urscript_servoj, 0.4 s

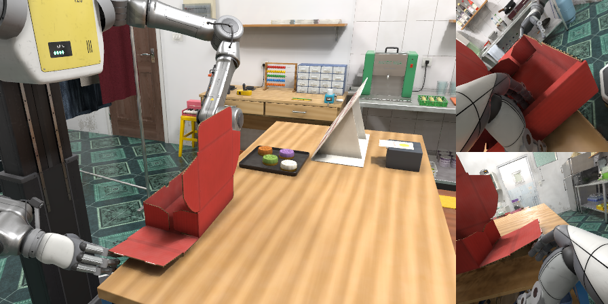R joints -27 31 -29 104 20 4 55, 374 -227 837, 35 76 -56, 94 -32 14, 68, tips 12 9 134, 25 93 135, 6 93 135, -11 94 132. L joints 67 45 -114 103 60 -9 -9, 512 98 870, 10 0 -100, 7 100 1, 65, tips 12 -10 134, 25 -91 135, 6 -91 135, -12 -92 131. Torso joints 913. Base. Camera 944 -759 1366, -39 85 -35, 91 41 -1
servoj([-0.4737, 0.5473, -0.5002, 1.8112, 0.3572, 0.0701, 0.9669]) # right
rq_move(87) # right
set_thumb([0.012, 0.009, 0.134]) # right
set_index([0.025, 0.093, 0.135]) # right
set_middle([0.006, 0.093, 0.135]) # right
set_ring([-0.011, 0.094, 0.132]) # right
servoj([1.1661, 0.7866, -1.9873, 1.7990, 1.0505, -0.1620, -0.1622]) # left
rq_move(94) # left
set_thumb([0.012, -0.010, 0.134]) # left
set_index([0.025, -0.091, 0.135]) # left
set_middle([0.006, -0.091, 0.135]) # left
set_ring([-0.012, -0.092, 0.131]) # left
set_torso([0.913])
set_base([0.000, 0.000, 0.0000])

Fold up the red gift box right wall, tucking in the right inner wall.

servoj([-0.5351, 0.4698, -0.4236, 2.0377, 0.1839, -0.1464, 0.8798]) # right
rq_move(85) # right
set_thumb([0.011, 0.009, 0.134]) # right
set_index([0.025, 0.095, 0.135]) # right
servoj([1.1453, 0.7737, -1.9724, 1.7851, 1.0244, -0.2019, -0.1510]) # left
rq_move(84) # left
set_index([0.027, -0.100, 0.135]) # left
set_middle([0.006, -0.092, 0.135]) # left
set_torso([0.912])
set_base([0.000, 0.000, 0.0002])
